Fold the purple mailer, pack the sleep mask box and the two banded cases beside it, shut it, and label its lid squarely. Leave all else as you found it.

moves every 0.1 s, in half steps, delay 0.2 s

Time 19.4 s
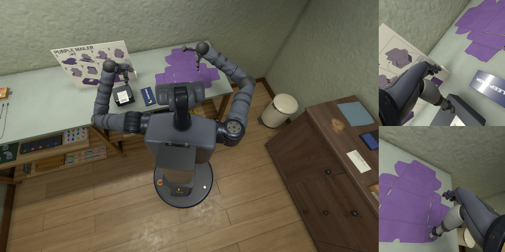C564 R521710474500600500511500599096t515488623i521606624m504606625r487607622l472604602e585685408 L405721450500600500489500401096t515512623i521394624m504394625r487393622l472396602e376723370

hold
B500500502
B499500507
B498500515
B498500522
L496500497 B497500529
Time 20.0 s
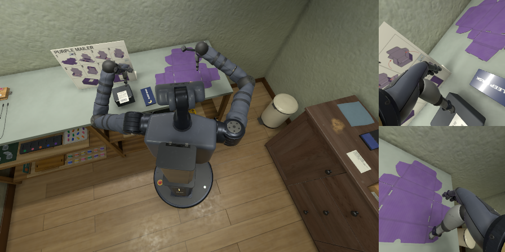C564 R520710474500600500509500600096t515488623i521606624m504606625r487607622l472604602e584685409 L404721449500600500491500400096t515512623i521394624m504394625r487393622l472396602e375723369

R498500501 B496500536
R497500499 B495500543
B495500548
B494500554
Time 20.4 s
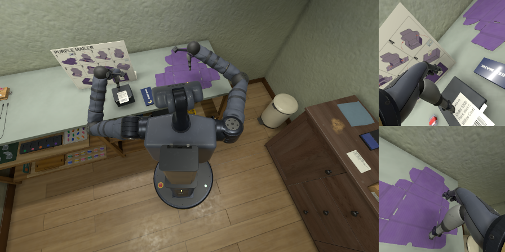C564 R504710474500600500500500600096t515488623i521606624m504606625r487607622l472604602e576685415 L391721438500600500500500400096t515512623i521394624m504394625r487393622l472396602e372723357

B493500559
R499498498 L499500498 B493500565
R499498498 B493499569
B492499573
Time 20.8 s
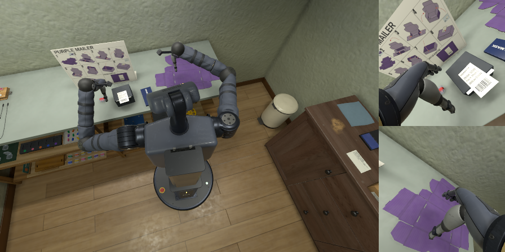C564 R478710470500600500483500599096t515488623i521606624m504606625r487607622l472604602e560685424 L373721416500600500517500401096t515512623i521394624m504394625r487393622l472396602e367723334

B491499575
L501498497 B491499578
R499498498 B491499581
B491499582
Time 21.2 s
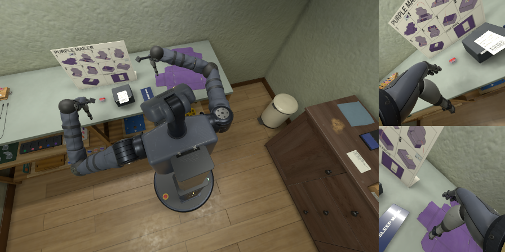C564 R445710459500600500461500592096t515488623i521606624m504606625r487607622l472604602e535685432 L355721382500600500539500408096t515512623i521394624m504394625r487393622l472396602e367723302

B491499583
B491499583
B491499583
B491499582
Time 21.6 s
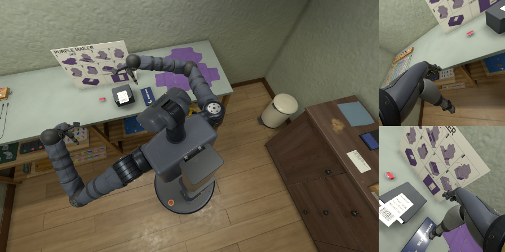C564 R411710438500600500439500579096t515488623i521606624m504606625r487607622l472604602e506685434 L344721340500600500561500421096t515512623i521394624m504394625r487393622l472396602e376723266

B491499581
B491499578
B492499575
R503500501 B492499572
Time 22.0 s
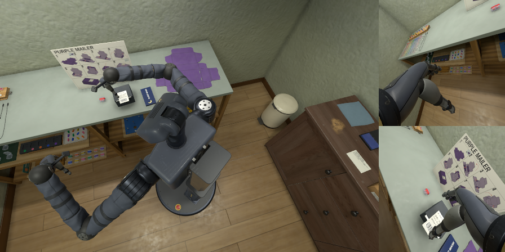C564 R385710409500600500421500562096t515488623i521606624m504606625r487607622l472604602e478685429 L344721298500600500579500438096t515512623i521394624m504394625r487393622l472396602e394723234

B493499568
B493499563
R501500502 B494499558
B494499553
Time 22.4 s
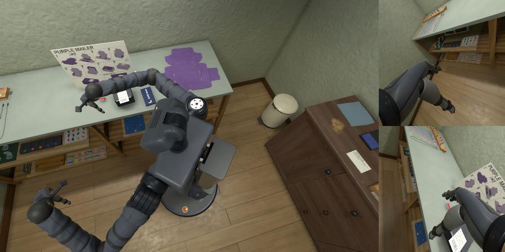C564 R369710380500600500410500544096t515488623i521606624m504606625r487607622l472604602e454685419 L352721262500600500590500456096t515512623i521394624m504394625r487393622l472396602e415723210

L499500503 B495499547
R501500502 B496499541
B496499535
L499498503 B497500528
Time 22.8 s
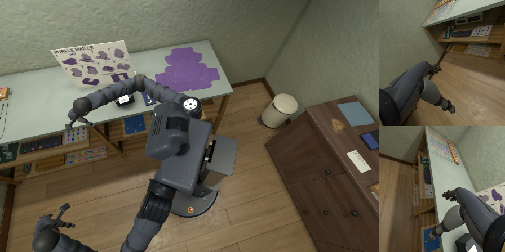C564 R361710357500600500404500529096t515488623i521606624m504606625r487607622l472604602e439685408 L363721238500600500596500471096t515512623i521394624m504394625r487393622l472396602e434723196

L501498502 B498500520
R502500504 B499500514
R500500504 L499500503
B496500498
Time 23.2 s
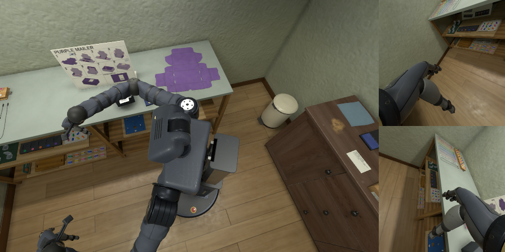C564 R359710345500600500402500522096t515488623i521606624m504606625r487607622l472604602e431685401 L369721227500600500598500478096t515512623i521394624m504394625r487393622l472396602e445723189

B487500485
B476500470
R508494503 L506496504 B465501454
B455502442
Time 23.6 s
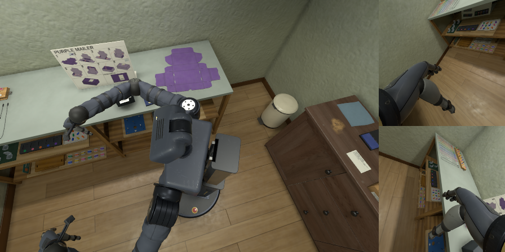C564 R362710347501600500403501523096t515488623i521606624m504606625r487607622l472604602e434685401 L371722229500600500597500477096t515512623i521394624m504394625r487393622l472396602e448723189

R506498504 B447503433
R504498500 L503498501 B442504428
L502498499 B438505424
R502498499 B437505423
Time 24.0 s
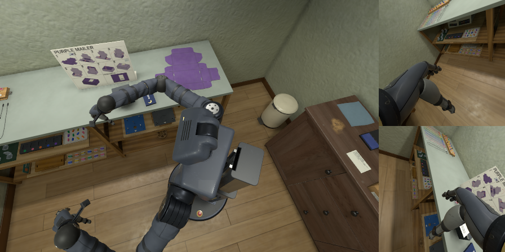C564 R392710366500600500408500539096t515488623i521606624m504606625r487607622l472604602e468685407 L380721248500600500592500461096t515512623i521394624m504394625r487393622l472396602e448723195

B438505425
B441505430
B447504438
B454503448
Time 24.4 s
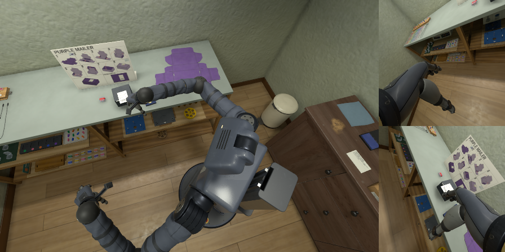C564 R436709383500600500419500559096t515488623i521606624m504606625r487607622l472604602e519685405 L397721271500600500581500441096t515512623i521394624m504394625r487393622l472396602e451723203

R495502498 B463502459
L496502497 B474502470
B486501484
R494504501 L496504500 B497501494
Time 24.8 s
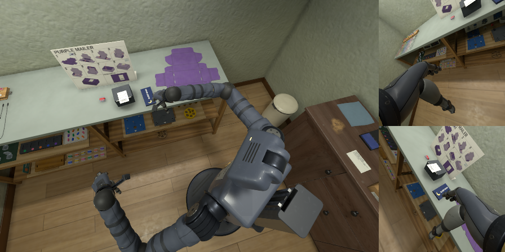C564 R467709387500600500429500571096t515488623i521606624m504606625r487607622l472604602e555685396 L412721282500600500571500429096t515512623i521394624m504394625r487393622l472396602e454723208

B505501489
B512501473
R503500505 L501500506 B518500455
R504500509 B523500442
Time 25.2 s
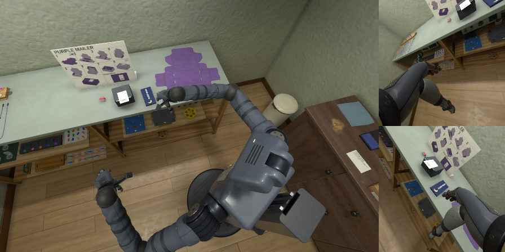C564 R471710389500600500432500573096t515488623i521606624m504606625r487607622l472604602e561685394 L412721287500600500568500427096t515512623i521394624m504394625r487393622l472396602e454723210

B527499433
R501502502 B529499427
L501500502 B530499424
B530498425
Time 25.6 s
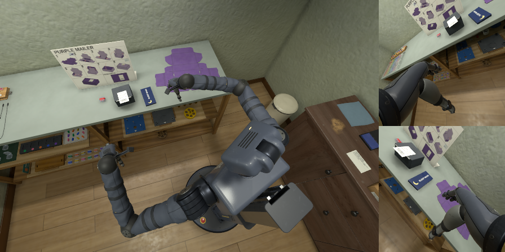C564 R489710417500600500448500585096t515488623i521606624m504606625r487607622l472604602e580685403 L411721327500600500552500415096t515512623i521394624m504394625r487393622l472396602e437723246

B529499428
B525499437
B521499447
L499498494 B515499460
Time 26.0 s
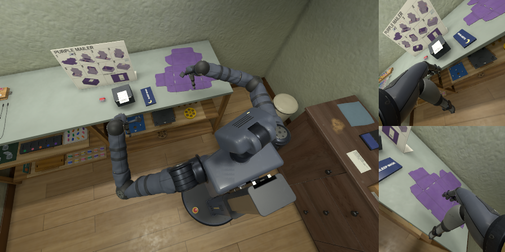C564 R510710438500600500464500593096t515488623i521606624m504606625r487607622l472604602e595685408 L418721364500600500537500407096t515512623i521394624m504394625r487393622l472396602e429723274

B509500476
R498498496
R496496495 L497498495
hold
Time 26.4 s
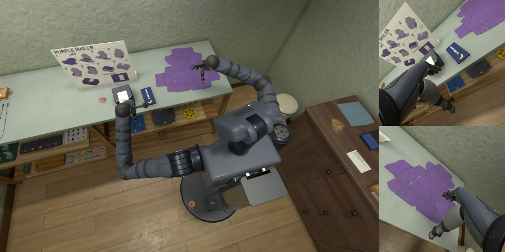C564 R524710447500600500473500596096t515488623i521606624m504606625r487607622l472604602e607685409 L424721383500600500526500404096t515512623i521394624m504394625r487393622l472396602e426723296

L499500498
hold
hold
hold
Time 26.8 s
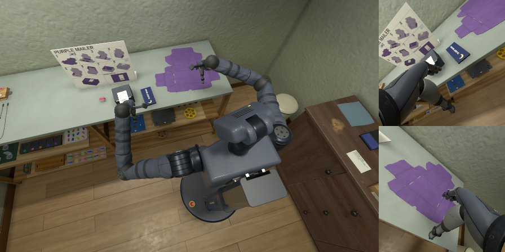C564 R523710447500600500473500596096t515488623i521606624m504606625r487607622l472604602e606685409 L424721382500600500527500404096t515512623i521394624m504394625r487393622l472396602e426723296

hold
B507500500
B521500500
B533500498
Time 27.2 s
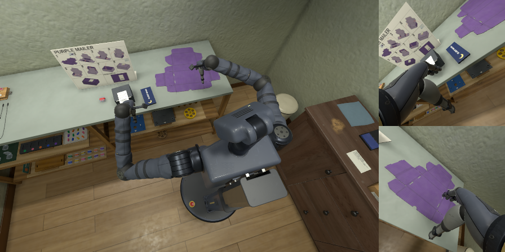C564 R523709447500600500473500596096t515488623i521606624m504606625r487607622l472604602e606685409 L424721382500600500527500404096t515512623i521394624m504394625r487393622l472396602e426723296

B535500496
B527500496
B512500496
hold
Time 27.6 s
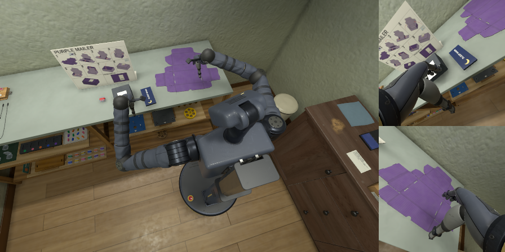C564 R518710460500600499473501596096t515488623i521606624m504606625r487607622l472604602e602685421 L419722395500600500527500404096t515512623i521394624m504394625r487393622l472396602e423723307

hold
hold
hold
hold
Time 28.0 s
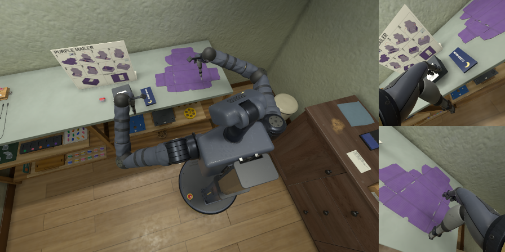C564 R520709460500600500474500596096t515488623i521606624m504606625r487607622l472604602e603685423 L420721396500600500526500404096t515512623i521394624m504394625r487393622l472396602e422723311

hold
hold
hold
hold
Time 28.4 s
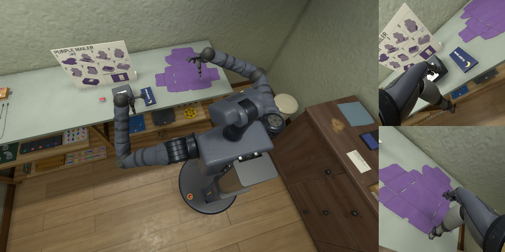C564 R519709461500600500473500596096t515488623i521606624m504606625r487607622l472604602e602685423 L420721396500600500527500404096t515512623i521394624m504394625r487393622l472396602e422723311

hold
R499500498498500501500
R495500494497500504500
R490504489495502509500e504498500
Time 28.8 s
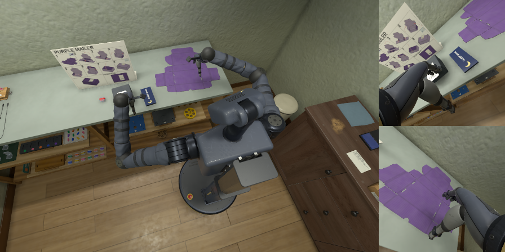C564 R519710461500600500473500596096t515488623i521606624m504606625r487607622l472604602e602685423 L420721396500600500527500404096t515512623i521394624m504394625r487393622l472396602e422723311

R487506486491502513500e509496500
R482506482485502516500e504496500
R477506475481504520500e504496500
R474508468476508525500e509496500
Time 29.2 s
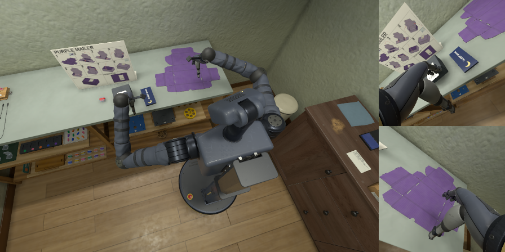C564 R516710458492600494474504597096t515488623i521606624m504606625r487607622l472604602e603685423 L420721396500600500527500404096t515512623i521394624m504394625r487393622l472396602e422723311

R471506463474510528500e513492500
R468500460468510531500e515494499
R465498455463514533500e515492499
R464494448455518535500e515492499
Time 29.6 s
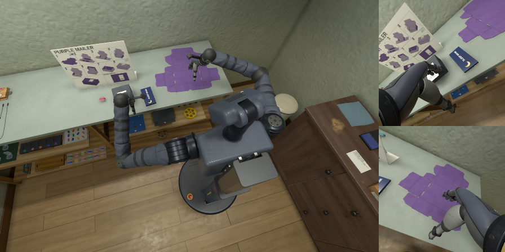C564 R509712450473594477478517596096t515488623i521606624m504606625r487607622l472604602e605684423 L420721396500600500527500404096t515512623i521394624m504394625r487393622l472396602e422723311

R466486447449520537500e521494499
R468478447443524538500e523496498
R469472448435530535500e521492499
R471466452430534534500e521490499
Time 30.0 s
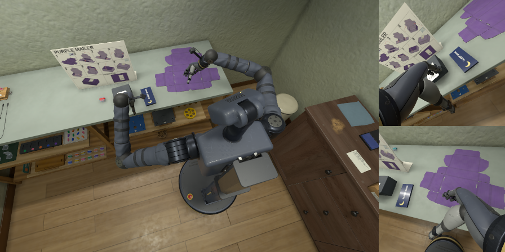C564 R499708436442565451483549585096t515488623i521606624m504606625r487607622l472604602e610682423 L420721396500600500527500404096t515512623i521394624m504394625r487393622l472396602e422723311

R474458459422536532500e523494498
R479450470415538531500e523492498
R484446481408542530500e524492495 Le499498498
R489444496402546527500e526492494 Le497498499
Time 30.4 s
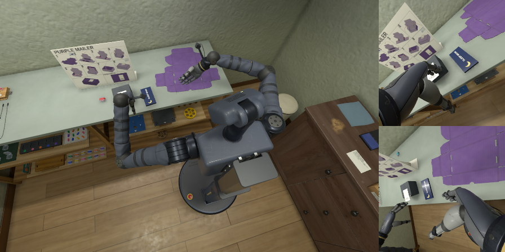C564 R493699428420523445486582555096t515488623i521606624m504606625r487607622l472604602e613680422 L420721396500600500527500404096t515512623i521394624m504394625r487393622l472396602e422723311

R493446512398548522500e524492495 Le497498499
R493448532399546521500e516484497 Le498498496
R491452551403546520500e507478497 Le502504504
R493458570405548519500e505478497
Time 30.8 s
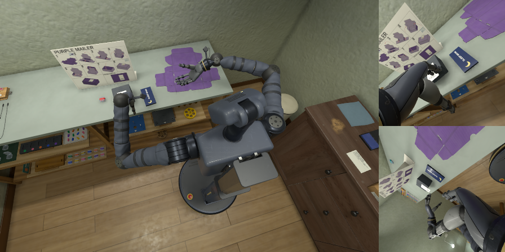C564 R490685429405476479477597491096t515488623i521606624m504606625r487607622l472604602e618678421 L420721396500600500527500404096t515512623i521394624m504394625r487393622l472396602e421722310

R500468580405550519500e501472497
R512480590402552518500e501472497
R521494596402554518500e503474496
R530506596405556519500
